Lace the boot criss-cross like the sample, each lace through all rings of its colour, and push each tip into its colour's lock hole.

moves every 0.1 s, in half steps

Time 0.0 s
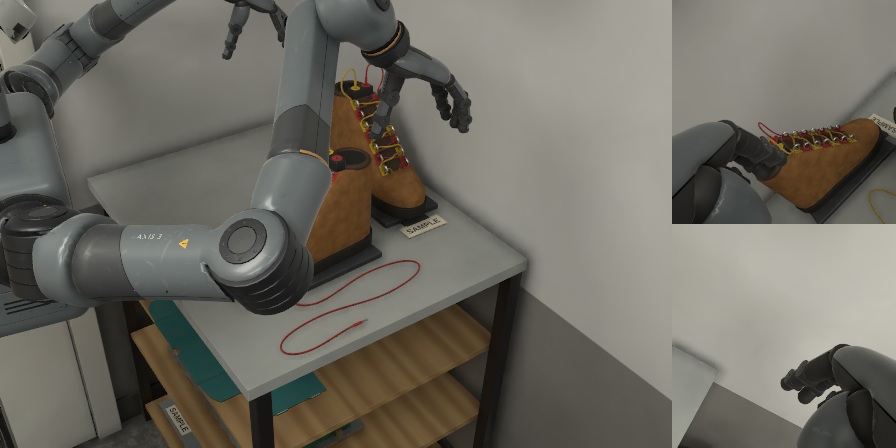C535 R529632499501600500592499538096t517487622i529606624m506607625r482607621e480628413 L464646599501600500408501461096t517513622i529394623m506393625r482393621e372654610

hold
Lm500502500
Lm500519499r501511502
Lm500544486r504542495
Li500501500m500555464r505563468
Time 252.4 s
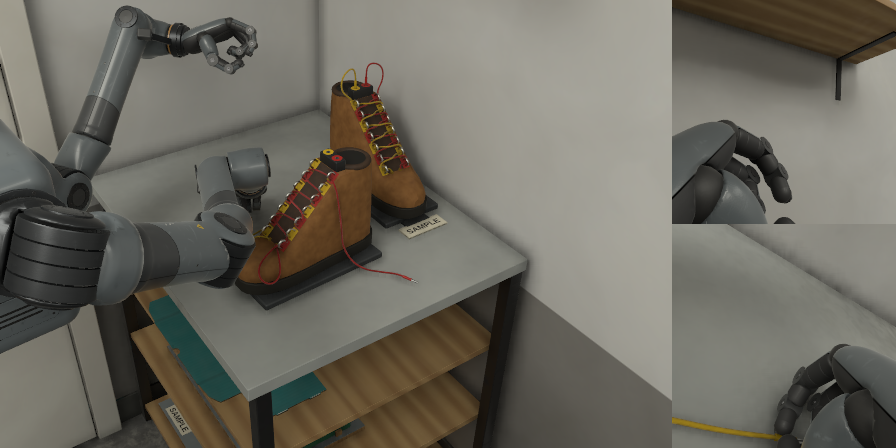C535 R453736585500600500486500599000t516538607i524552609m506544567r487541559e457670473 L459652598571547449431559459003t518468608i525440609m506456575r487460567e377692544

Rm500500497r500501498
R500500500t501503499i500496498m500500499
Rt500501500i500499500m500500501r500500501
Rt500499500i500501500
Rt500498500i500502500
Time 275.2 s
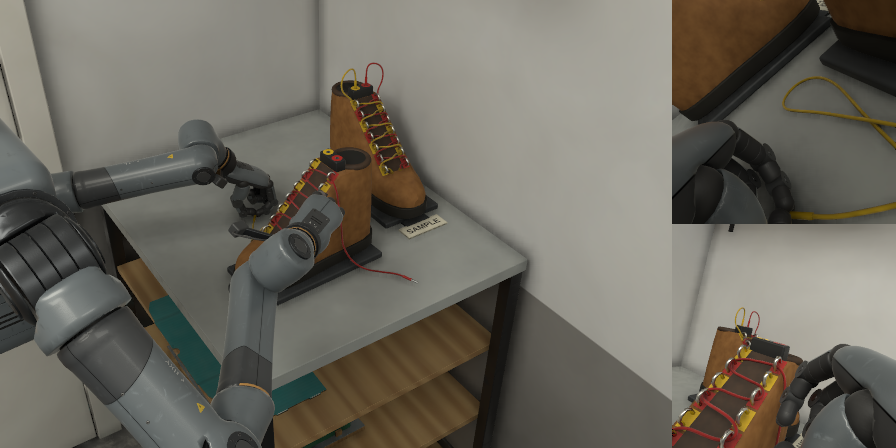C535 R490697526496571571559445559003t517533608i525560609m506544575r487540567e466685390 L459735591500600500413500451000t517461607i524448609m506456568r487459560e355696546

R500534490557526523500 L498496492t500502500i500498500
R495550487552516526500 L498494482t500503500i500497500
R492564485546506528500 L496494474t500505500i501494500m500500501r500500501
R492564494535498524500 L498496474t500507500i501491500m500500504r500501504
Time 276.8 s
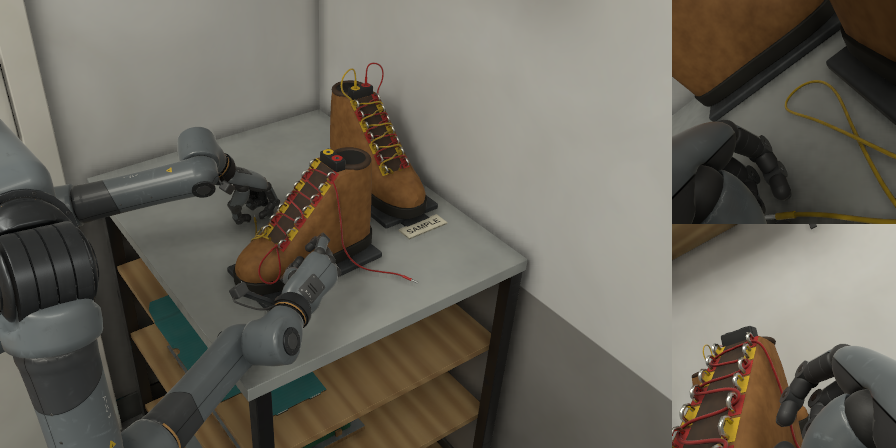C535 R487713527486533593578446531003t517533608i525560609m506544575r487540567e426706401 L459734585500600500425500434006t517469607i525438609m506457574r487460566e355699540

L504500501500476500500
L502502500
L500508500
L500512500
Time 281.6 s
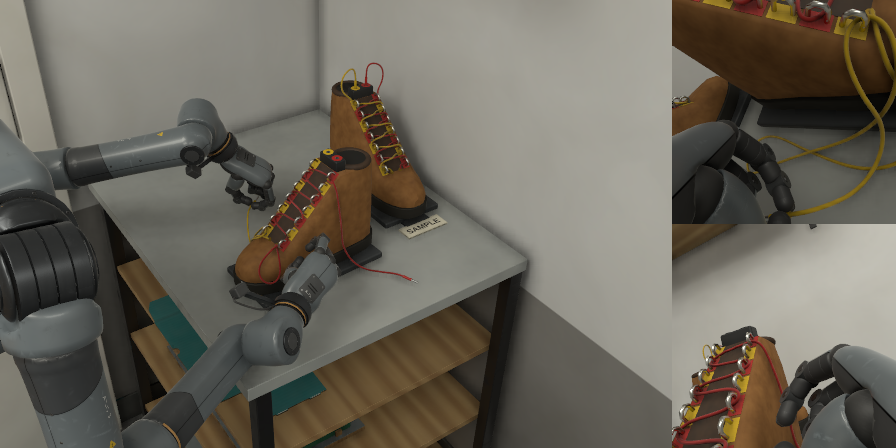C535 R487713527486533593578446531003t517533608i525560609m506544575r487540567e427706401 L459721579494597523401491509000t516462607i524448609m506455564r487458557e353689554

L500466482510566514500
L499466480510566514500
L501468477507566513500
L500468475507566511500
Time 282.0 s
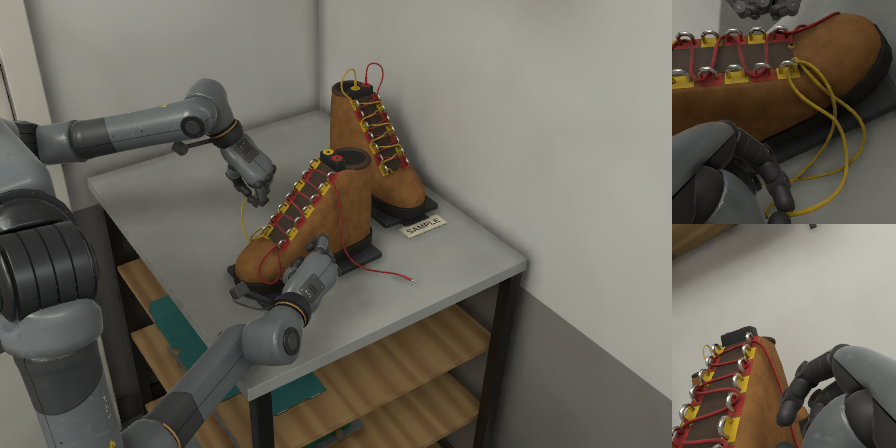C535 R487713527486533593578446531003t517533608i525560609m506544575r487540567e426706401 L460713575498595533419480555000t516462607i524448609m506455564r487458557e355681563

L502468473507566511500
L502472467507566511500
L501474463507566511500
L501478461507566511500
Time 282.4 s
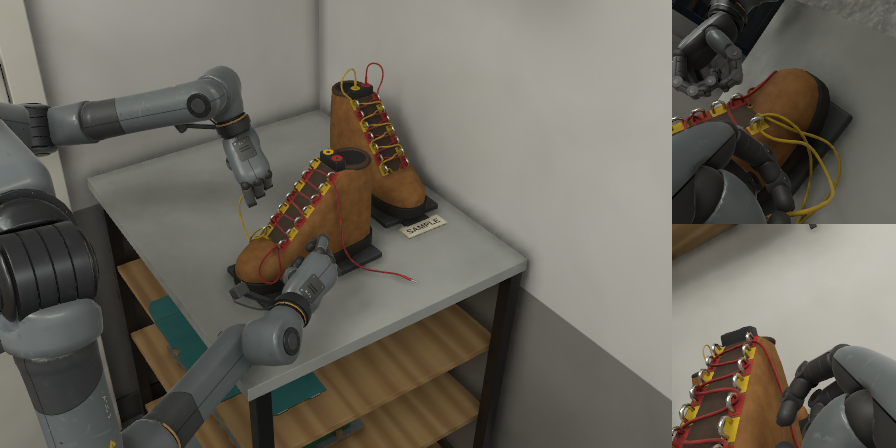C535 R487713527486533593578446531003t517533608i525560609m506544575r487540567e426706401 L460707567509593537458470585000t516462607i524448609m506455564r487458557e361674567

L502484458509566510500
L501488454510566508500
L503492452510564506500
L503496452512564505500
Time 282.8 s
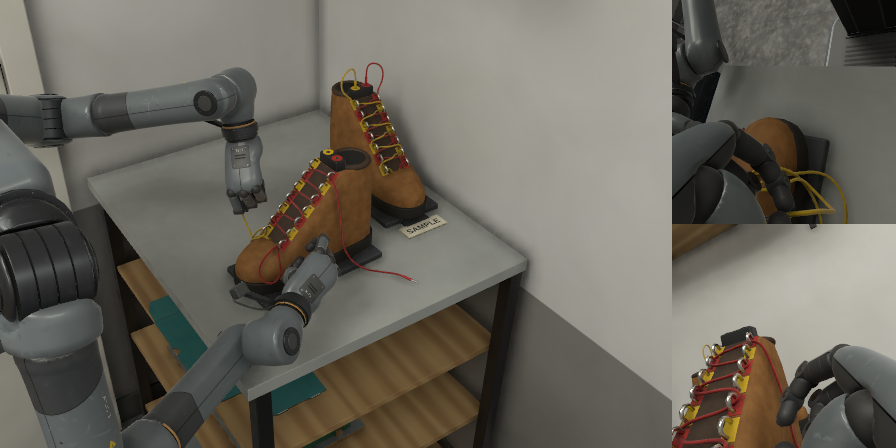C535 R487713527486533593578446531003t517533608i525560609m506544575r487540567e426706401 L461705557522590537505461592000t516462607i524448609m506455564r487458557e369670569

L503498452516564506500
L506500455518560506500
L512502456515550504500
L520506456511534503500
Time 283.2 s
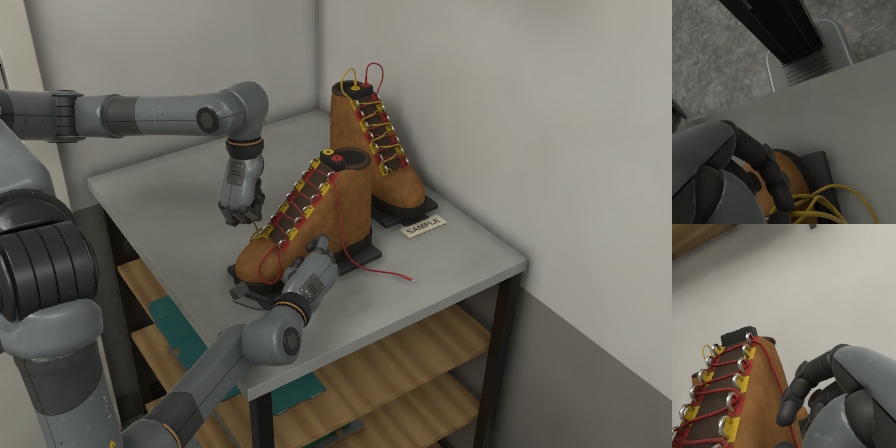C535 R487713527486533593578446531003t517533608i525560609m506544575r487540567e426706401 L464705547534587536543452576000t516462607i524448609m506455564r487458557e376667568

L531508459506518501500
L537508464502508500500
L536506471
L531504482
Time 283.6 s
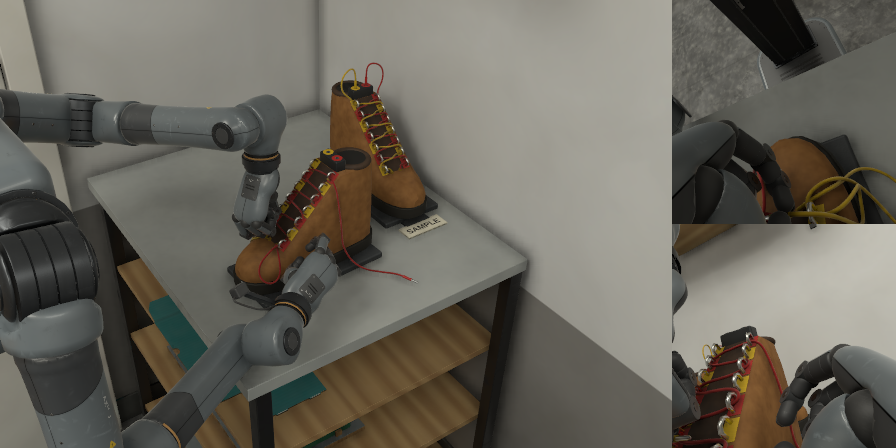C535 R487713527486533593578446531003t517533608i525560609m506544575r487540567e426706401 L471707539536586536548450573000t516462607i524448609m506455564r487458557e385667564

L519500495
L511498502
hold
L500500502
hold
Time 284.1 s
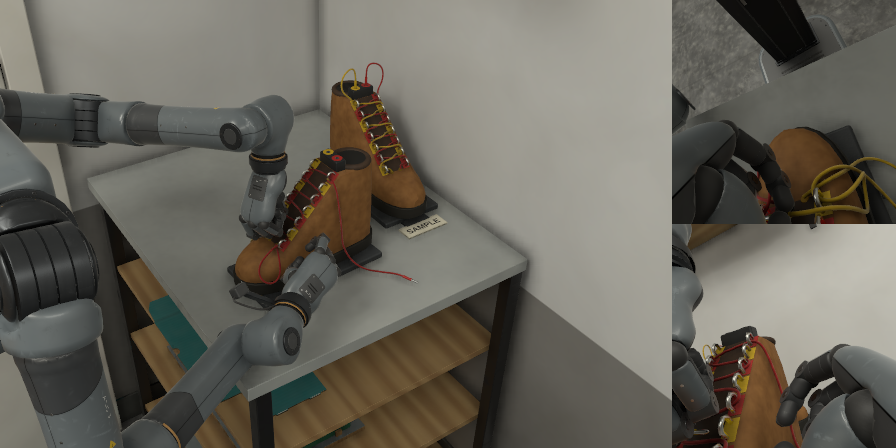C535 R487713527486533593578446531003t517533608i525560609m506544575r487540567e426706401 L474707540536586536547450573000t516462607i524448609m506455564r487458557e388666563

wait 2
L500502500
L500506502
L500510502
L500510502
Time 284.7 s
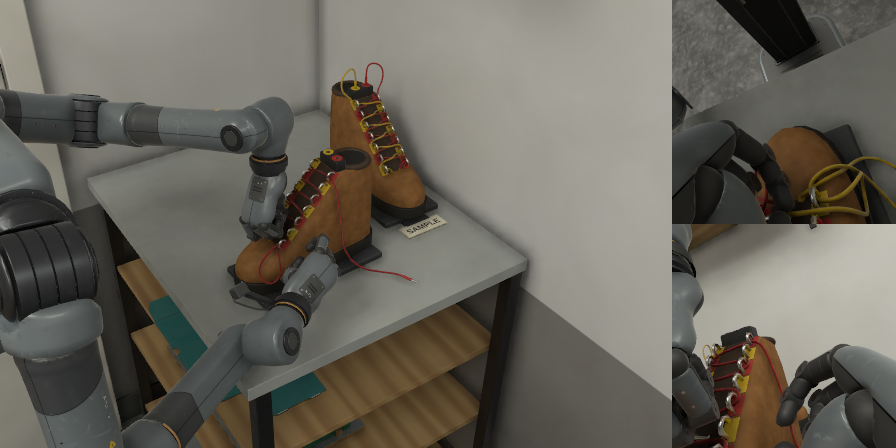C535 R487713527486533593578446531003t517533608i525560609m506544575r487540567e427706401 L474708540536586536547450573000t516462607i524448609m506455564r487458557e388667563

R500500500498500499500 L502506501500498498500
L505500503
L505494505500500500500
L505494505
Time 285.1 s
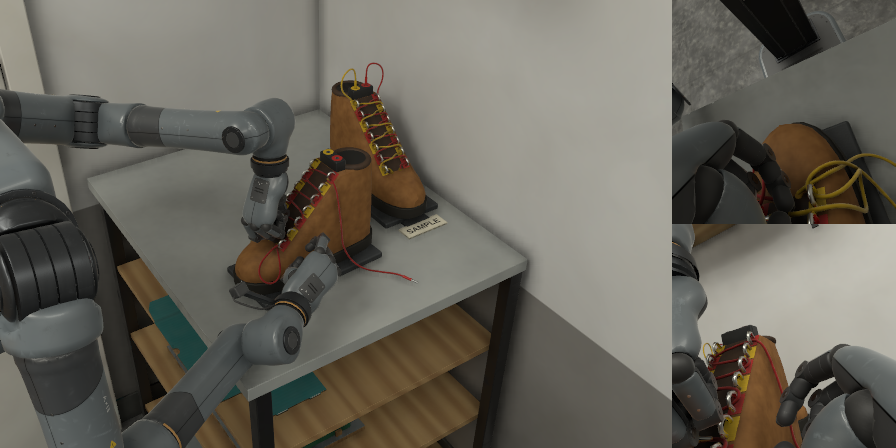C535 R487713527486534593577445532003t517533608i525560609m506544575r487540567e427706401 L474708541536586536547450573000t516462607i524448609m506455564r487458557e388667563

R500500500500498500500 L507494504
L507494504
L505494503
L505494503
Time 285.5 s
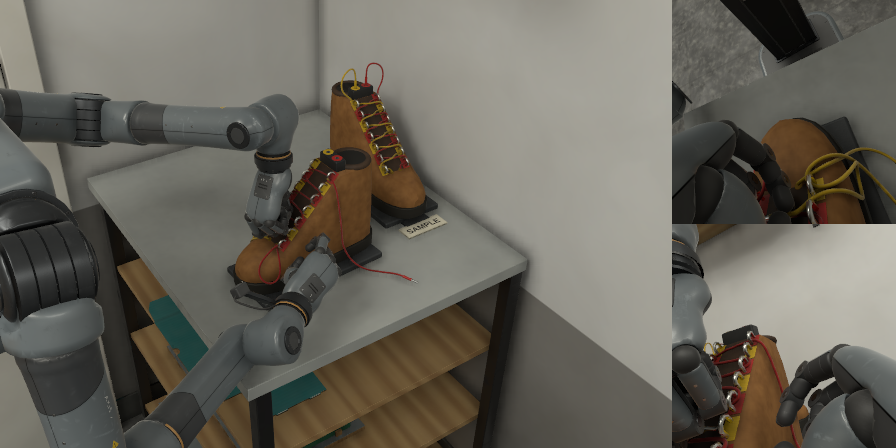C535 R487713527485534593577445532003t517533608i525560609m506544575r487540567e428706401 L476707542536586536547450573000t516462607i524448609m506455564r487458557e389666563

L505496505
R500498500500500498500 L505500503
L504502501
hold
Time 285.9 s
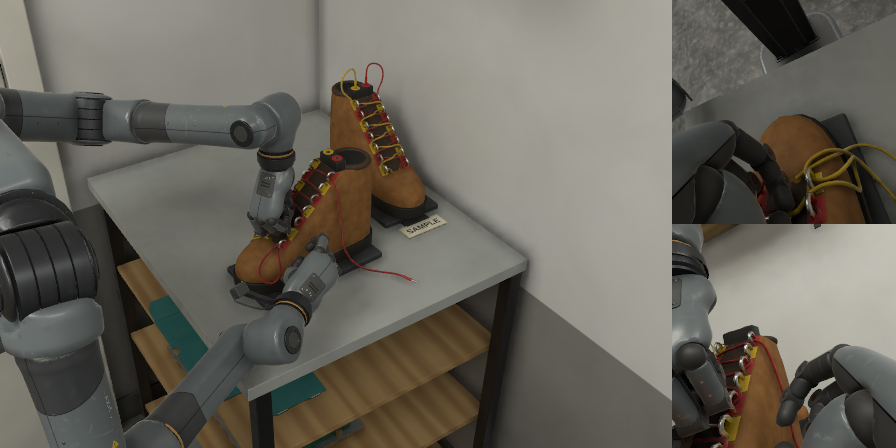C535 R487713527486535593577445533003t517533608i525560609m506544575r487540567e428706401 L477707542536586536547450573000t516462607i524448609m506455564r487458557e390665562

R500500500498500500500 L503500495
L504500493
L504500493
R500500500500498500500 L504500493
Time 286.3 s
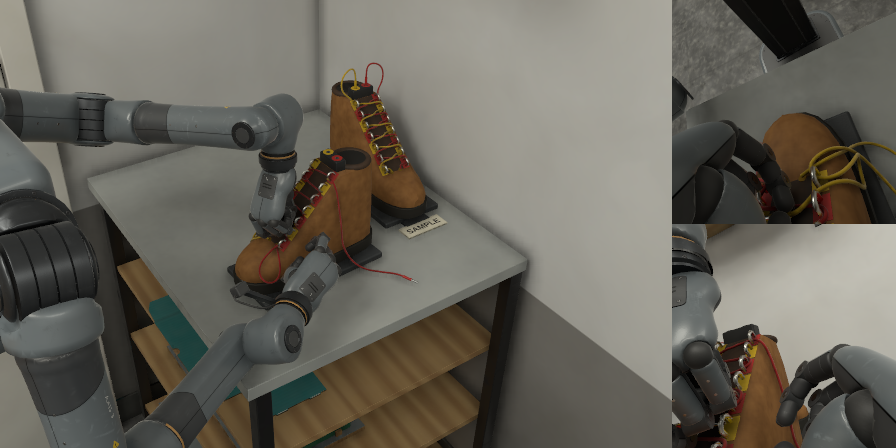C535 R487713527486536592577445533003t517533608i525560609m506544575r487540567e428705400 L478707541536586536547450573000t516462607i524448609m506455564r487458557e391665562

L504500493
L506500490
R500500500500500498500 L506502490
L504502491
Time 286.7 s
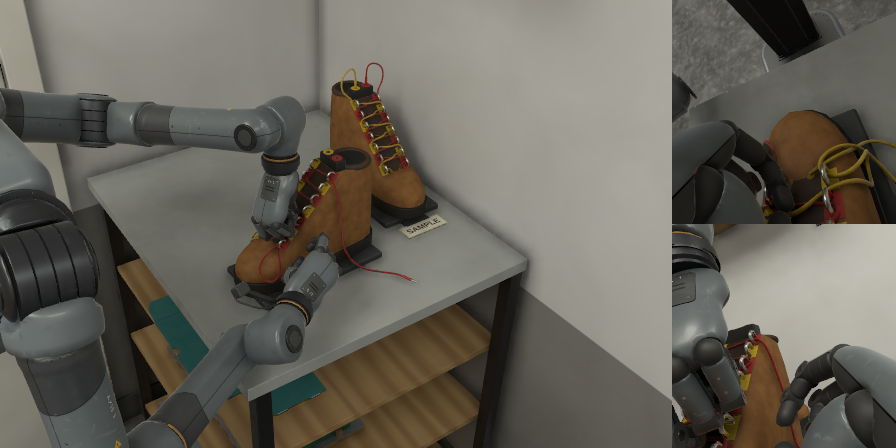C535 R487713527485536592576445534003t517533608i525560609m506544575r487540567e429705400 L479707539536586536547450573000t516462607i524448609m506455564r487458557e393665561

L504500491
L506500492
L505500495
hold
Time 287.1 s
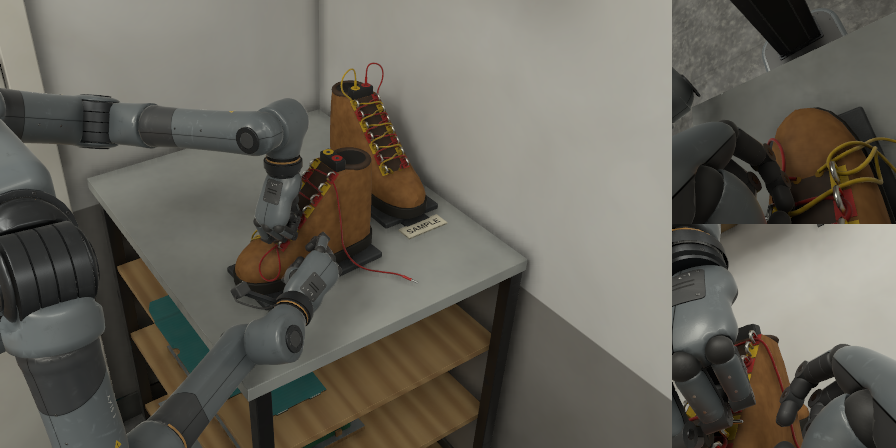C535 R487713527485536592576445534003t517533608i525560609m506544575r487540567e429705400 L480707538536586536547450573000t516462607i524448609m506455564r487458557e394665560

hold
R484486527498498500500
R473474550499496502500
R477478543
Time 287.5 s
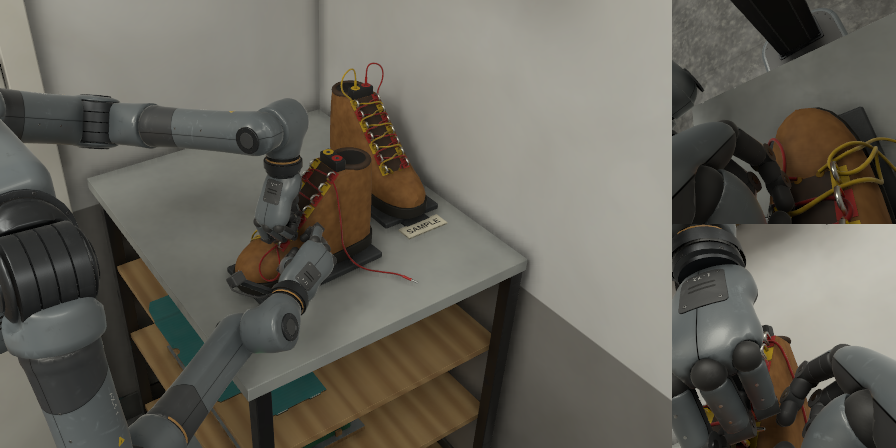C535 R484710532483536592576445535003t517533608i525560609m506544575r487540567e430706403 L480707538536586536547450573000t516462607i524448609m506455564r487458557e394665560

R489492521
R494498508
R497500503
R499500502
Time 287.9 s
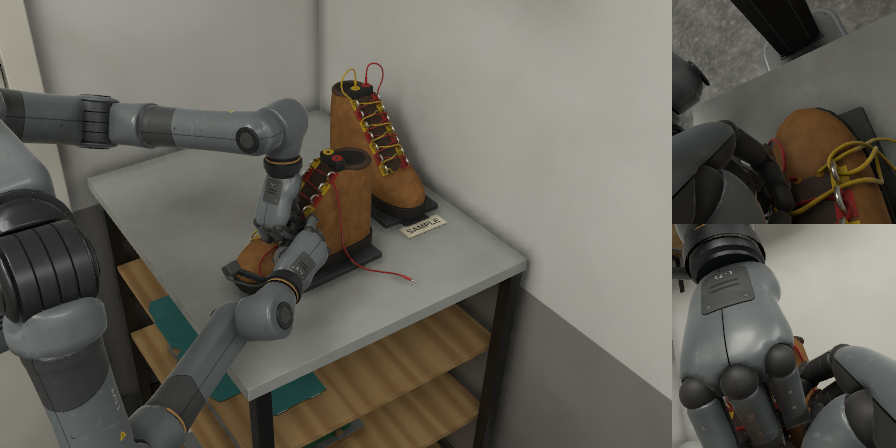C535 R482709535483536592576446536003t517533608i525560609m506544575r487540567e429706406 L480707538536586536547450573000t516462607i524448609m506455564r487458557e394665560

hold
Rt500503500i500497500
Rt500506500i499495500
hold
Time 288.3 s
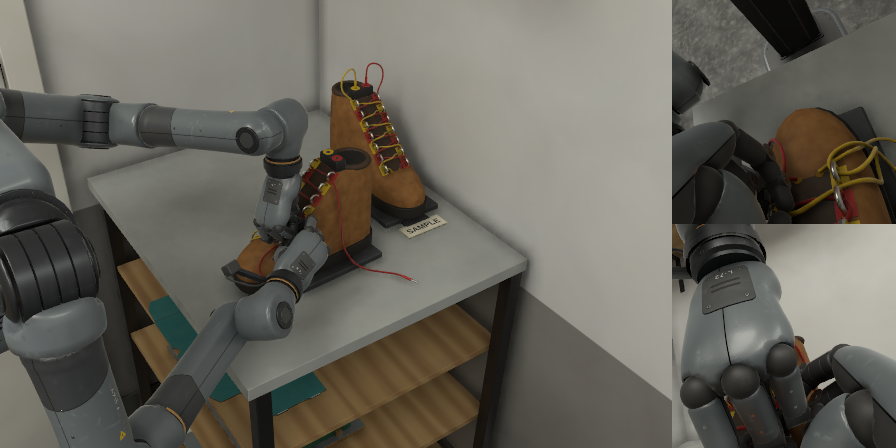C535 R482709535483536592576446536000t517537607i525557609m506544575r487540567e429706406 L480707538536586536547450573000t516462607i524448609m506455564r487458557e394665560

Ri500495500
Rt500497500i500495500
Rt500498500i500499500
Rt500502499i500499498m500500499r500500499
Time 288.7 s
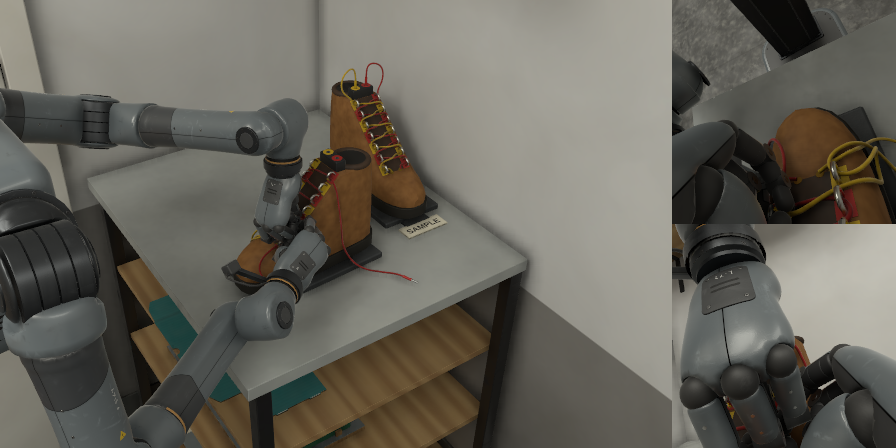C535 R482709535483536592576446535000t517536607i525553609m506544575r487540567e429706406 L480707538536586536547450573000t516462607i524448609m506455564r487458557e394665560

Rt501505498i500497497m500500497r500500497
Rt501506497i500495496
Rt501505498m500500497r500500497
R500500500t501503499i500496498m500500497r500500497
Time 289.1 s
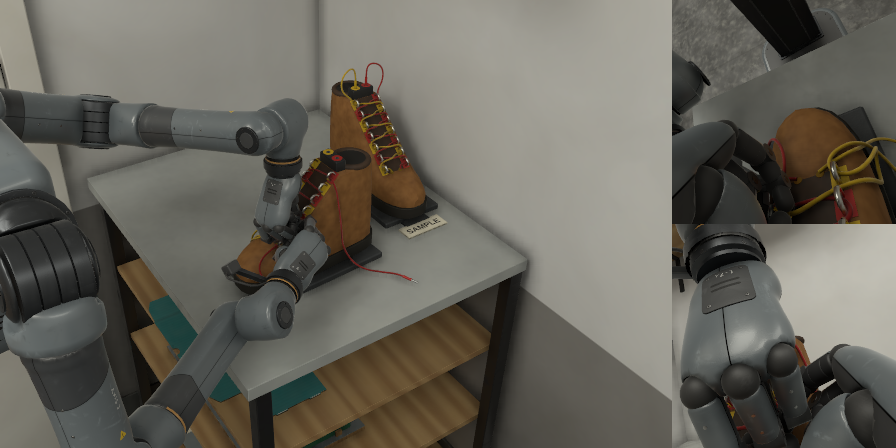C535 R482709535483536592576446535000t518539606i525553608m506544571r487540563e429706406 L480707538536586536547450573000t516462607i524448609m506455564r487458557e394665560

Rt500501500i500498500m500500497r500500497
Rm500500497r500500497
Rm500500497r500501498
hold
Lr500499500
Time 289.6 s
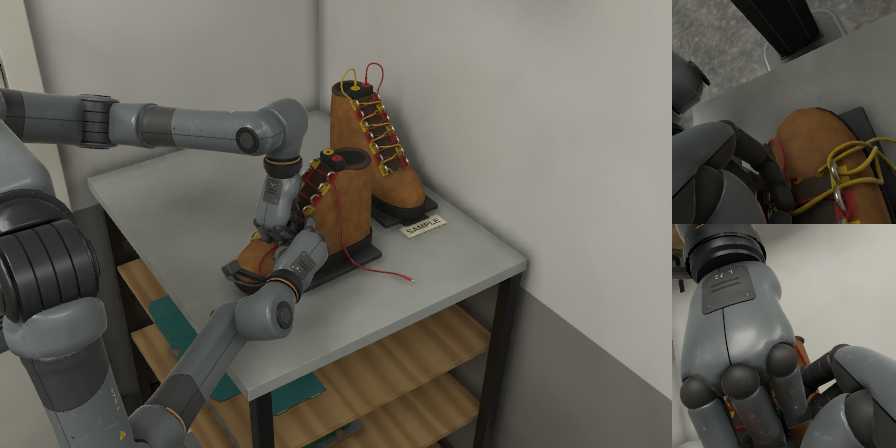C535 R482709535483536592576446535000t517538607i524553609m506544567r487541560e429706406 L480707538536586536547450573000t516462607i524448609m506455564r487458557e394665560

Lt502495498i500504497m500500502r500500502
Lt501499500i500499499m500501507r500501505
Lt501502501i501495500r500502509
Lt501503501i501495500m500500506r500502507
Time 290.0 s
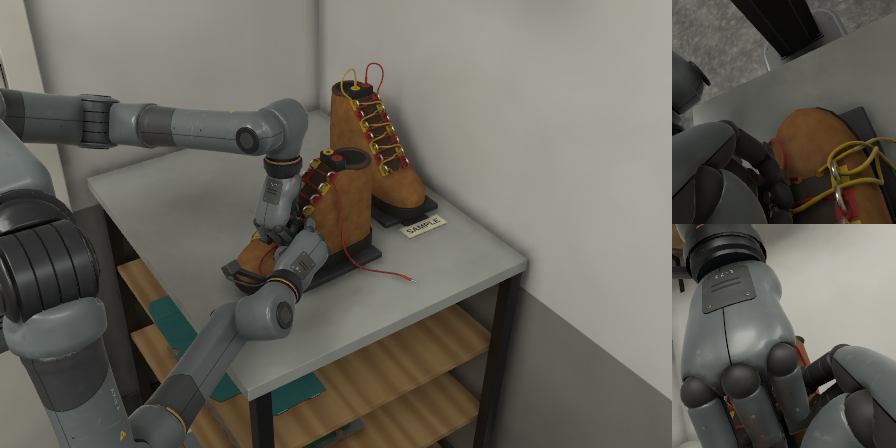C535 R482709535483536592576446535000t517538607i524553609m506544567r487541560e429706406 L480707538536586536547450573000t517463607i525445609m506456570r487460564e394665560

Li500496500m500500506r500501505
Rt500502500i500498499r500501499 Lt500502500
L498498500
L494496501t499504500i500498500
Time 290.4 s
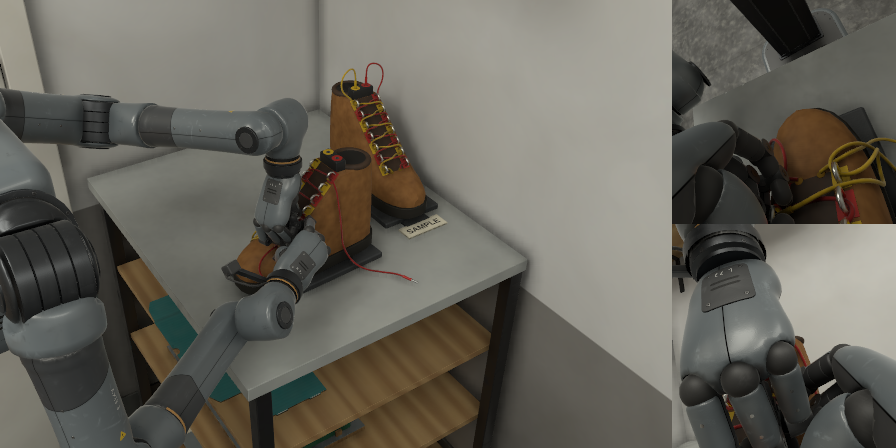C535 R482709535483536592576446535000t517539607i524553609m506544567r487542559e429706406 L480707537536586536547450573000t518465607i525442609m506456575r487460567e394665560

R500500500498502500500t500502499 L485490506i500498500
R500500498492504502500i500497498 L478484510498498499500t500502500i500498500
R500498498476514504500 L468482522486494495500
R500496498459524508500 L462484532473490490500
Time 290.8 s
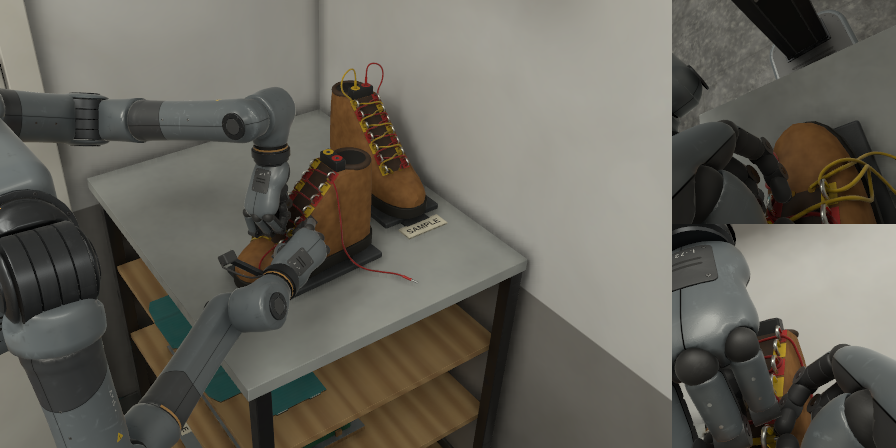C535 R483709535489547587580452536000t517538607i524553609m506544567r487542559e427707406 L474704541537588531543454578003t517468607i525440609m506456575r487460567e388666563

R500492498445534509500t501503499 L461486542459484483500
R501492498435540512500t501504499i500496498m500501499 L463490550447478478500
R501494498431542513500t501504498m500501498r500500499e518504582 L464494554440476475500e404544503
R500494500431542513500t501505498i500494497r500501498e560492594 L464496554438476474500
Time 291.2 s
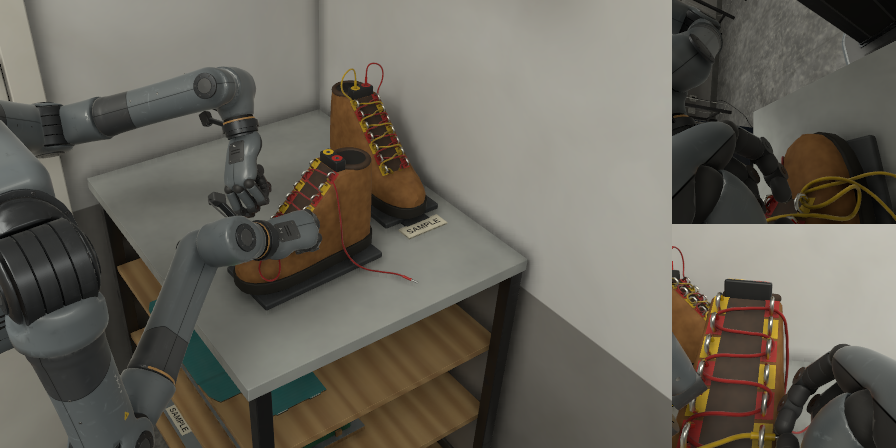C535 R483709533505582556593476527000t517539607i524552608m506545565r487542558e427708417 L466701550550586502523485596003t517468607i525440609m506456575r487460567e368673567

R502494501431540513500t501506497m500500498e596476600 L465496552440476475500
R502494501433538512500t501505498i500496497e608458605 L467496549442476475500
R504494499447532509500t501502499i500498498m500500501r500499501e576458591 L473498540452480481500
R502496500465522507500m500500502r500499502 L481500525468488487500
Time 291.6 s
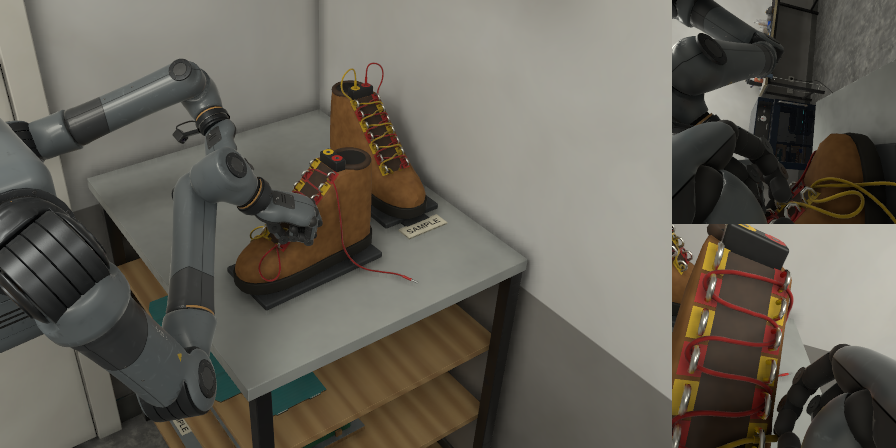C535 R484708532508598515599490508000t517540607i524552608m506545565r487542558e445701437 L460700560565573479508520598003t517468607i525440609m506456575r487460567e353681562

R500498500481510505500 L490500511484494492500
R501498498492504502500m500500502r500500502
Rt502501500i500498499m500500501r500500501
hold
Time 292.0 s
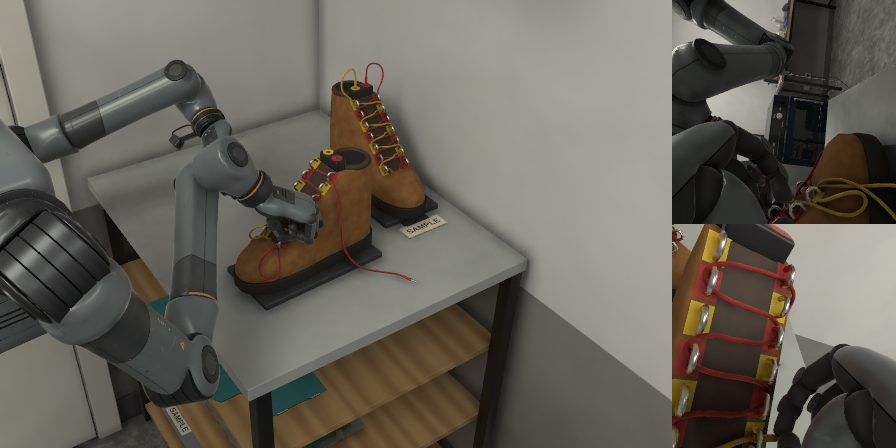C535 R484708531507599510600492505000t517540607i524552609m506545567r487542560e446699442 L459700560568570477507524597003t517468607i525440609m506456575r487460567e351683561

Rt501501500
hold
hold
R501500498 L500502502499498506500
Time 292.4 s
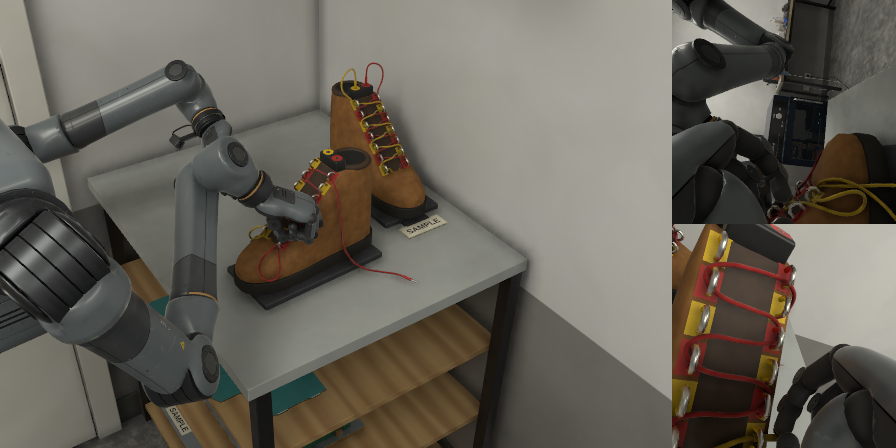C535 R484708531507599510600492505000t517540607i524552609m506545567r487542560e446699442 L459700560567571477507525597003t517468607i525440609m506456575r487460567e352683561

R503500495500498500500 L501504506500492516500
R510500489 L503506514501482531500
R518500481500498502500 L505510521500472541500
R535508475501488504500e528500462 L506512523499462546500
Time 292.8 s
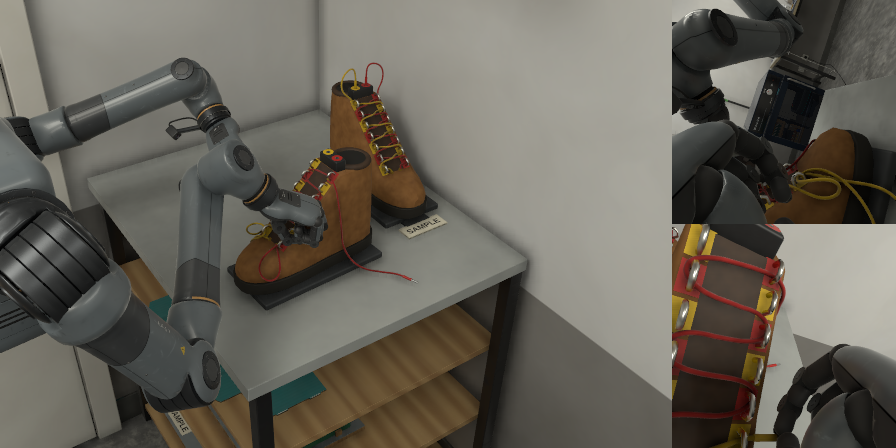C535 R487708528506599510599493508000t517540607i524552609m506545567r487542560e447699440 L459703564550585487485524596003t517468607i525440609m506456575r487460567e353680564

R557516472504476507500e540500445 L505512521498454544500
R579526468504462507500e539498433 L507512519499446537500
R591536469503448505500t501502499e542492426 L506512515497440532500
R595544469498442500500i500497498m500500499r500500499e545482429 L507510511495438524500
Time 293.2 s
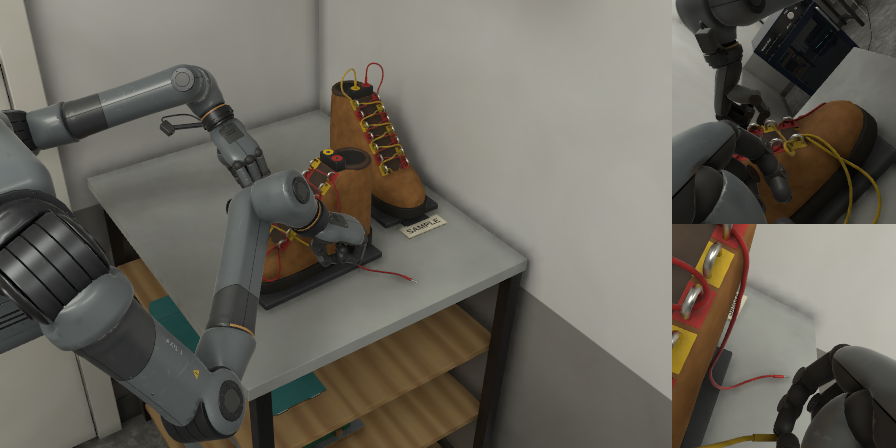C535 R505715522498599511592498539000t517540607i524552609m506545567r487542560e456699426 L460706569528596501441516579003t517468607i525440609m506456575r487460567e351677566

R592548465493444496500t501503499i500496498e547474439 L509510510495436520500
R585550467490452492500 L508508506494434518500
R575554469488464493500m500500501r500500501 L509508502493434514500
R541550482491476496500 L509506502494434510500e495524481
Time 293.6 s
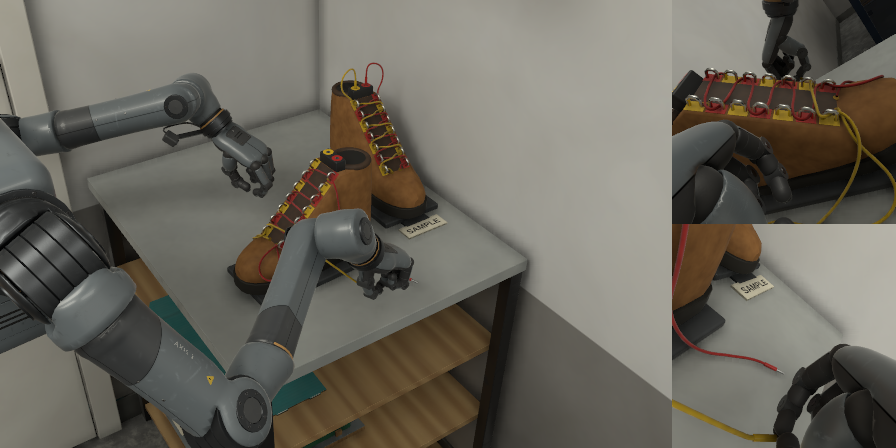C535 R522727515500600502575499566000t517540607i524552609m506545567r487542559e465693417 L462708570514599506409510540003t517468607i525440609m506456575r487460567e348678564

R500544500493488498500m500500502 L508506500494434510500
R473536515r500499501 L508506498496432507500
R462530522 L506506499495432503500
R467524516t501502499i500497498m500500499r500500499 L507502496496432499500
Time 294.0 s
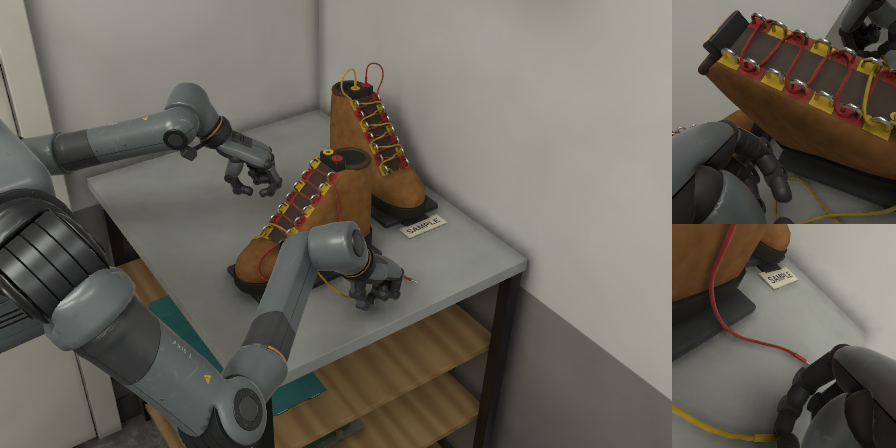C535 R516734518500600500572500569000t517540607i524552609m506545568r487541560e464694418 L463709570506600506401507490003t517468607i525440609m506456575r487460567e349685559

R480516509i500498498 L507502496497432497500
R491510504t500501499i500499499r500500499 L507500494498434490500
Rt500499500i500501500m500500501r500500501 L504500491498436484500
L500500490496442474500
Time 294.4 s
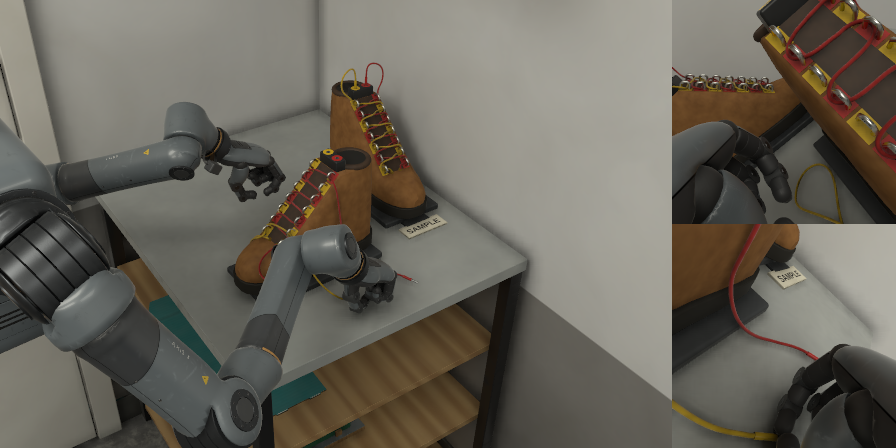C535 R515736519500600500572500569000t517539607i524553609m506544568r487541560e462695418 L464709569513599508419515444003t517468607i525440609m506456575r487460567e352694549

Rt500498500i500502500r500500501 L499500488493450463500
R492494502t500497500i500503500 L497498486490464451500
R484492504t500492500i501508500m500500503r500499503 L494496485488478443500
R475494506i501508500m500499505r500499505 L495498487485494440500
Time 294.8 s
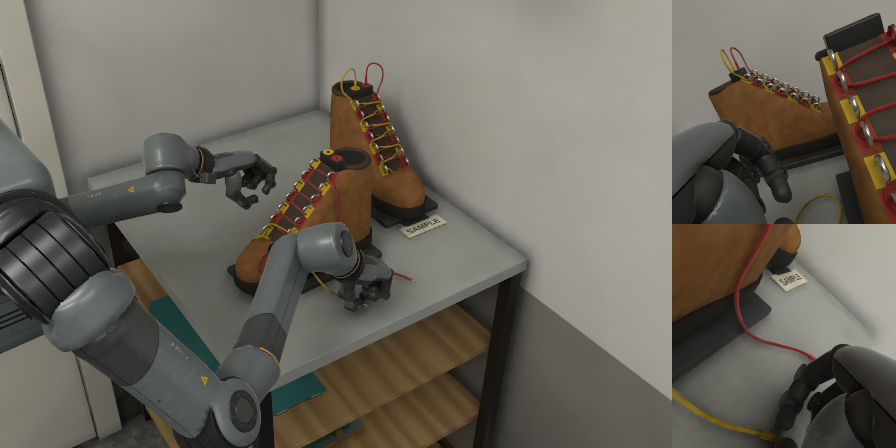C535 R513735519501600500572500569001t517534607i525558609m506544570r487541562e461696418 L465708566548588506444535425003t517468607i525440609m506456575r487460567e345702533

R470496505m500499505 L495500489483510440500
R476498504r500500503 L494500491483522440500
R488500503m500500502r500500502 L494500493482528443500
R496502501 L497502495481534447500
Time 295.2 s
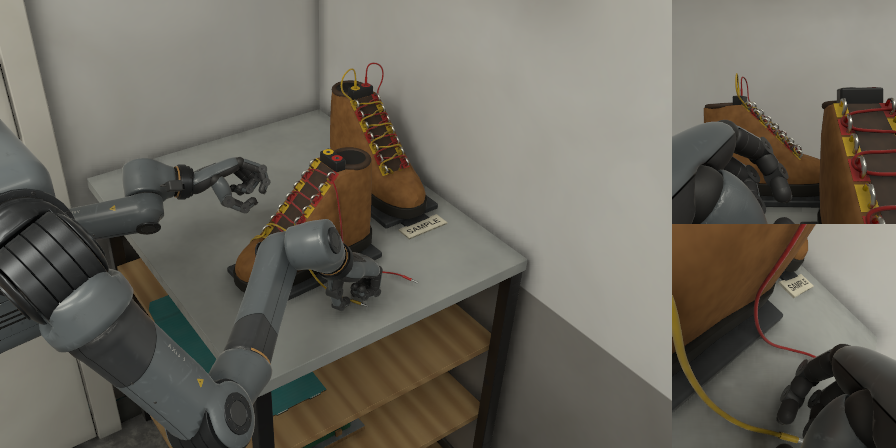C535 R508735520501600500572500569006t517531607i525562609m506543574r487540566e460697418 L465707562579559484449549429003t517468607i525440609m506456575r487460567e332703524

L499502494480538451500
R500500500 L503504495482536459500
L511508493486530468500
L517508492493518481500
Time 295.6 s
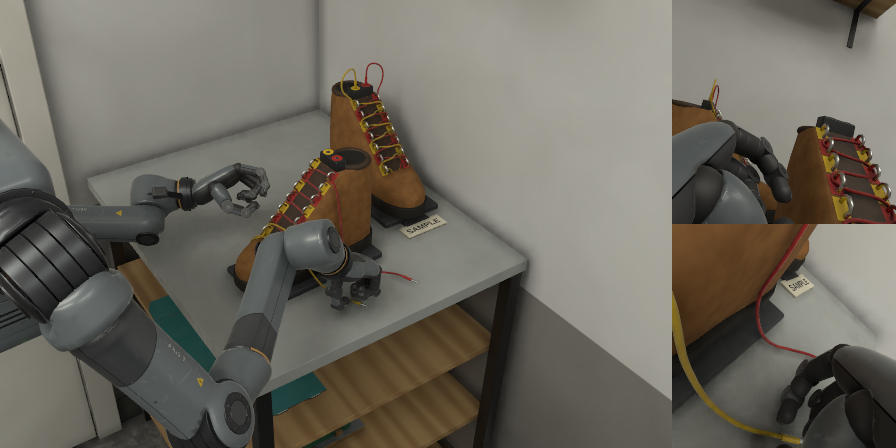C535 R508735520501600500572500569006t517530607i525562609m506544575r487540566e460697418 L467707560585533459447555436003t517468607i525440609m506456575r487460567e330698536

L517508492498508492500
L511504493
L503502497
hold
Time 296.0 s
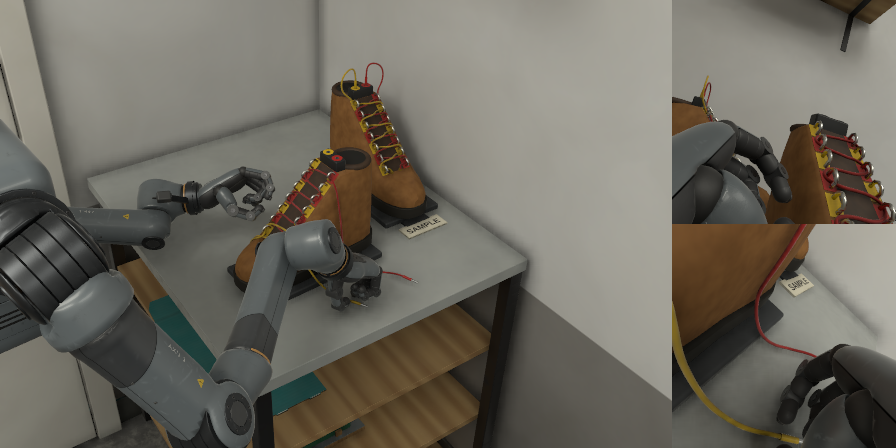C535 R508735520501600500572500569006t517530607i525562609m506544575r487540566e460697418 L469708559585531457447556437003t517468607i525440609m506456575r487460567e333698537

hold
hold
hold
hold
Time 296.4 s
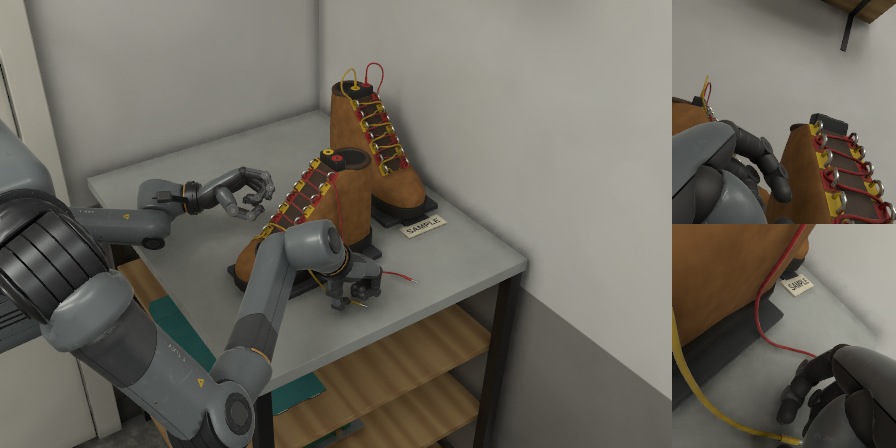C535 R508735520500600500572500569006t517530607i525562609m506544575r487540566e460697418 L469708559585531457447556437003t517468607i525440609m506456575r487460567e333698537

hold
hold
hold
hold
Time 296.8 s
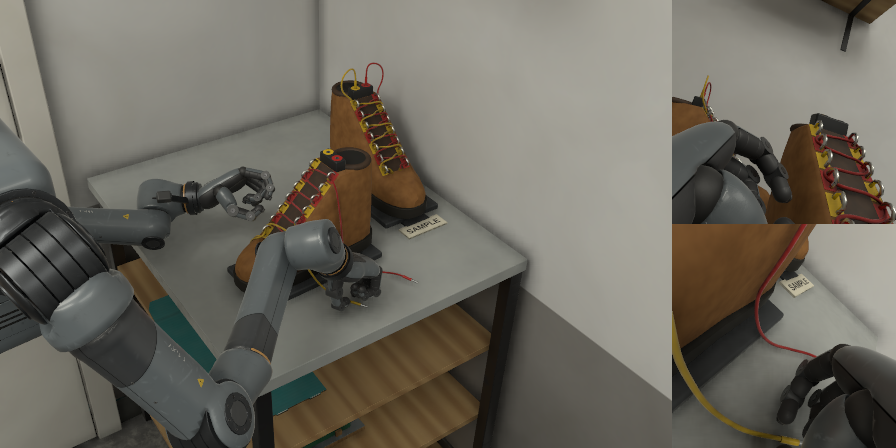C535 R508735520501600500572500569006t517530607i525562609m506544575r487540566e460697418 L469708559585531457447556437003t517468607i525440609m506456575r487460567e333698537

hold
hold
hold
hold
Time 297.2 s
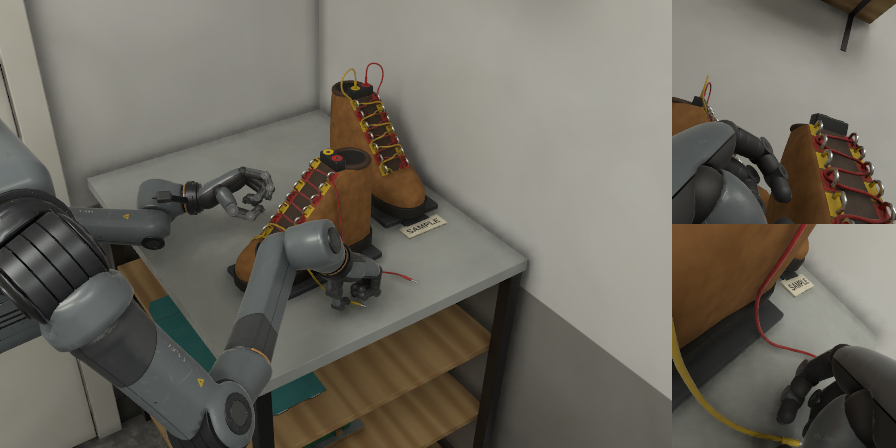C535 R508735520501600500572500569006t517530607i525562609m506544575r487540566e460697418 L469708559585531457447556437003t517468607i525440609m506456575r487460567e333698537

hold
hold
hold
hold
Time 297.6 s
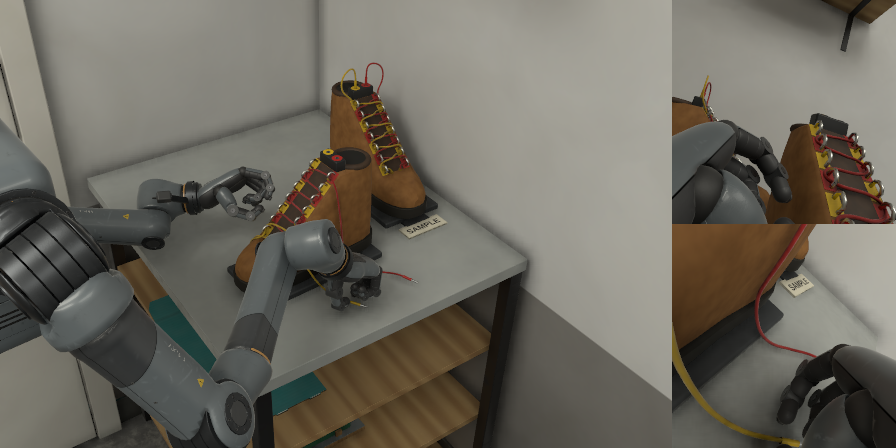C535 R508735520500600500572500569006t517530607i525562609m506544575r487540566e460697418 L469708559585531457447556437003t517468607i525440609m506456575r487460567e333698537

hold
hold
hold
hold
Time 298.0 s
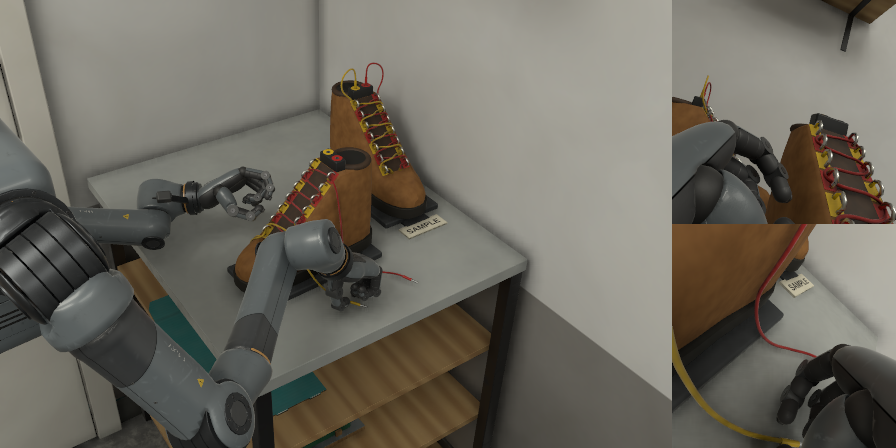C535 R508735520500600500572500569006t517530607i525562609m506544575r487540566e460697418 L469708559585531457447556437003t517468607i525440609m506456575r487460567e333698537

hold
hold
hold
hold
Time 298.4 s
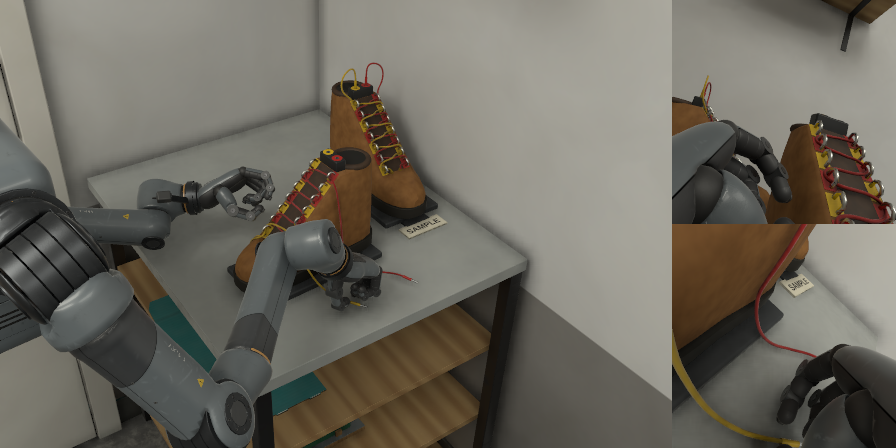C535 R508735520500600500572500569006t517530607i525562609m506544575r487540566e460697418 L469708559585531457447556437003t517468607i525440609m506456575r487460567e333698537

hold
hold
hold
hold
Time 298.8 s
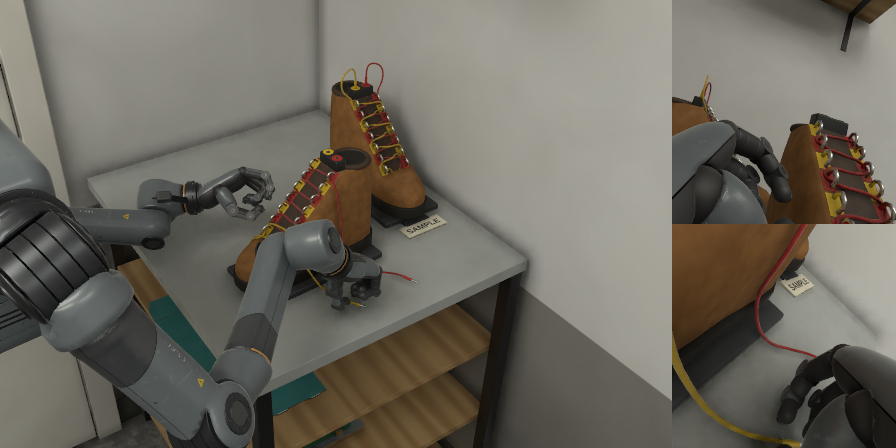C535 R508735520500600500572500569006t517530607i525562609m506544575r487540566e460697418 L469708559585531457447556437003t517468607i525440609m506456575r487460567e333698537

hold
hold
hold
R500500500500504500500
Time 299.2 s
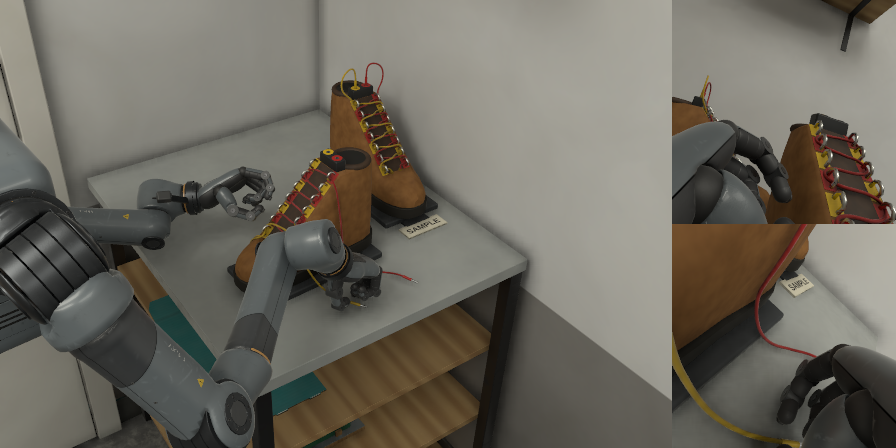C535 R508735520501600500573500569006t517530607i525562609m506544575r487540566e460697418 L469708559585531457447556437003t517468607i525440609m506456575r487460567e333698537

R504500499500512502500
R505500497500518502500
R505500497500518500500
R505502497500514500500
